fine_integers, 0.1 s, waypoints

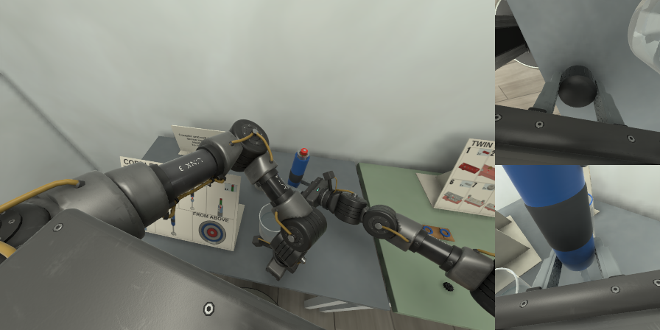R 549 20 151, 37 86 -34, 92 -40 0, 43. L 291 -16 37, 0 0 -100, 96 -29 0, 44. Base. Head 22 50. Camera 122 28 726, 59 24 -77, 37 -93 0
54861,2000,15081,-18029,-11823,-12634,4330,29082,-1643,3722,25234,18669,-1,4391,0,0,0,3830,8743

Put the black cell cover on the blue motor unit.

54874,2048,15116,-17982,-11979,-12554,3408,29057,-1620,8701,25225,18655,-16,3393,3,1,-6,3672,8711
